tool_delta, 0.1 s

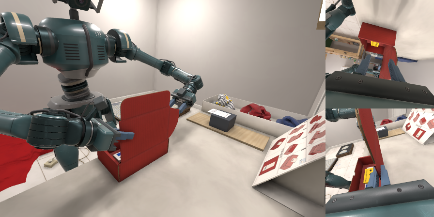R -90 256 410, 62 41 67, 73 0 -68, 7. L 59 265 639, -58 56 -60, 72 0 -69, 50. Base. Camera 1223, 3 37 93, 100 -7 0

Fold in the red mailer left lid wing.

R496500501500499501497 L500534486500486500500 B500500500
